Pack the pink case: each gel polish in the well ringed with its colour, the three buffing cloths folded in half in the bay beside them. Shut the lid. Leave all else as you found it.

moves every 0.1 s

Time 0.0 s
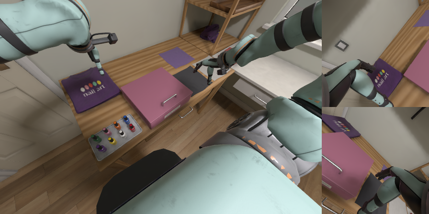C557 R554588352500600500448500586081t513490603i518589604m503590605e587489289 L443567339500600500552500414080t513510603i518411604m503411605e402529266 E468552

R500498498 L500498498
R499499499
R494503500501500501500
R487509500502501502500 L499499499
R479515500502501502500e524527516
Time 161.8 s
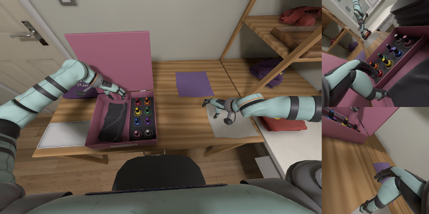C558 R565622320499600500454500589070t512498605i518580605m503580605e627538263 L441615337500600500400500492040t512487605i518434605m503434606e381573275 E497552

R537511506500512499500
R528513504500511500500e501500497
R522520504
R517526503500502499500
R510527501
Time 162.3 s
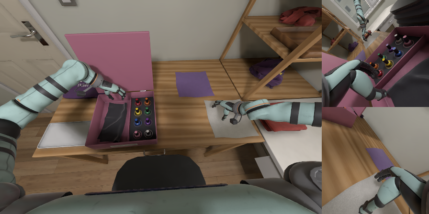C558 R580632323500600499468500595074t512496605i518583605m503582605e628540261 L441615337500600500400500492040t512487605i518434605m503434606e381573275 E497552

R504524500
R501518499
R500512499
R499508499
R499506499
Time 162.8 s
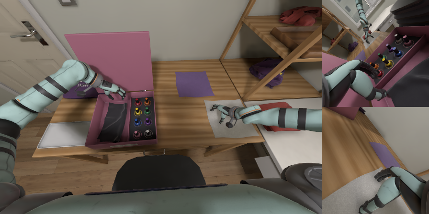C558 R581642323500600500468500595074t512496605i518583605m503582605e628548263 L441615337500600500400500492040t512487605i518434605m503434606e381573275 E497552

R500503499
R500501499
hold
Rm500501500
R500500499500500500500
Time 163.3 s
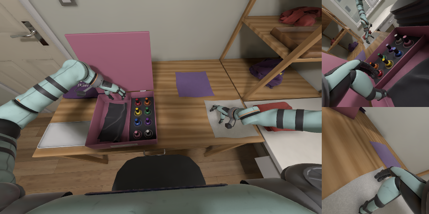C558 R582644323500600500468500595074t512496605i518583605m503583605e628549264 L441615337500600500400500492040t512487605i518434605m503434606e381573275 E497552

Rm501501500
hold
R499500499
R496500499t501499500
R493500499
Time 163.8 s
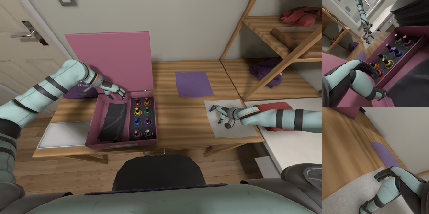C558 R581644323500600500468500595075t512495605i518583605m504583605e628549264 L441615337500600500400500492040t512487605i518434605m503434606e381573275 E497552

R488500498i500501500m500501501
R484500498
R480500497
R476500497
R472500497i500499500
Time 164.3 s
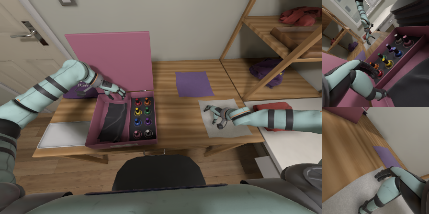C558 R571643323500600501468499595076t513495605i518584605m503584605e626553267 L441615337500600500400500492040t512487605i518434605m503434606e381573275 E497552

R469500497m501500500
R467500497t500501500e490514517
R467500497e488514519
R467500497m501499500
R468500497
